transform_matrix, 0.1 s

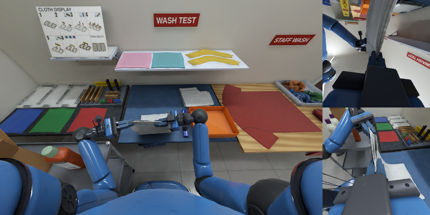R 419 24 1072, 8 91 -41, 99 -2 16, 9. L 414 161 1085, 36 -93 -10, 93 34 15, 7. Base. Head 0 50. Camera 108 0 1578, 64 0 -77, 0 -100 0
right matrix: -0.137 0.987 0.082 0.419 0.416 -0.018 0.909 0.024 0.899 0.158 -0.408 1.072; gripper: 0.009
left matrix: 0.103 0.929 0.356 0.414 0.149 0.339 -0.929 0.161 -0.983 0.149 -0.104 1.085; gripper: 0.007
base: 0.000 0.000 0.000
head: 0.000 0.871

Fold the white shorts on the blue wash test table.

right matrix: -0.150 0.986 0.078 0.416 0.409 -0.010 0.912 0.023 0.900 0.169 -0.402 1.092; gripper: 0.005
left matrix: 0.111 0.928 0.356 0.412 0.149 0.339 -0.929 0.163 -0.982 0.157 -0.101 1.104; gripper: 0.006
